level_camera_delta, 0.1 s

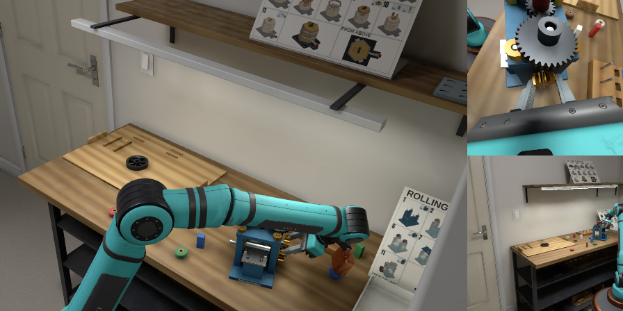R 249 910 979, -60 71 36, 22 -29 93, 40. Base. Camera 1014, 5 53 85, 100 -9 0

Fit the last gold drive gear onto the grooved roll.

R494499501500500500490 B500500500
